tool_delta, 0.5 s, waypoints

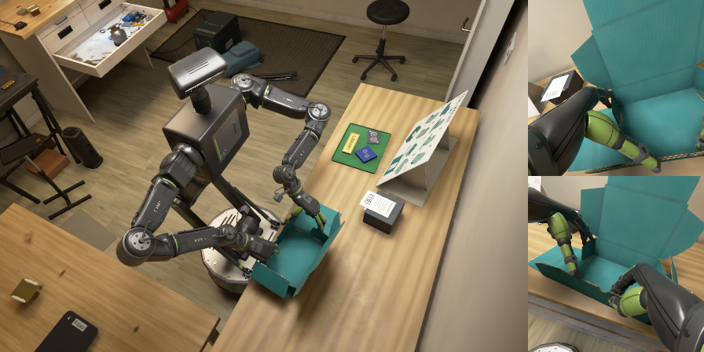R -99 1220 603, 25 89 38, 86 -2 -51, 0, tips 16 40 123, 21 52 125, 6 50 124, -10 43 56, -22 42 51. L 32 1203 672, -11 95 -30, -92 2 40, 96, tips 50 33 108, 23 -112 121, 4 -93 125, -10 -38 58, -22 -38 54. Base. Camera 2138, -8 79 60, 99 11 0

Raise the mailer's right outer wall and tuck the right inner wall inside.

R497500503500499501501t496534481i498484492m498482488r499498501l501499501 L495517510506500502499t499500500i498504502m500499501r500500500l500500500 B500500500
